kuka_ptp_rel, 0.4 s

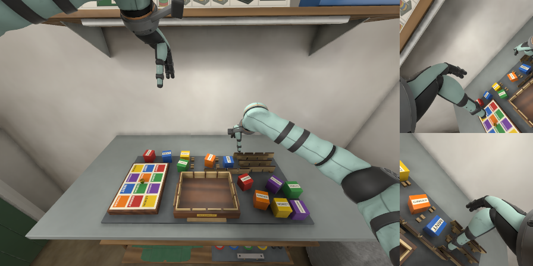R joints 78 43 -50 84 80 -94 75, 636 -127 168, 0 0 -100, 100 10 0, 81, tips 13 -10 103, 19 89 104, 4 90 105. L joints 133 58 -80 85 130 -108 91, 521 116 462, 0 0 -100, -100 0 0, 81, tips 13 10 103, 20 -89 104, 5 -90 105. Torso joints 236. Base. Camera 158 5 539, 83 5 -56, 6 -100 -1

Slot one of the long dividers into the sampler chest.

R: PTP_REL {A1 0.03, A2 -1.32, A3 -0.55, A4 -0.57, A5 -1.00, A6 0.25, A7 0.66}
R: GRIP(73.5)
R: SET_thumb({thumb_x 0.1, thumb_y 8.5, thumb_z 1.0})
R: SET_index({index_x -0.1, index_y -11.5, index_z 1.0})
R: SET_middle({middle_x -0.1, middle_y -9.0, middle_z 0.0})
L: PTP_REL {A1 -0.78, A2 -0.99, A3 0.06, A4 -2.02, A5 -0.91, A6 0.38, A7 -1.16}
L: GRIP(73.4)
L: SET_thumb({thumb_x 0.0, thumb_y -8.5, thumb_z 1.0})
L: SET_index({index_x -0.1, index_y 11.7, index_z 1.1})
L: SET_middle({middle_x -0.1, middle_y 9.0, middle_z 0.0})
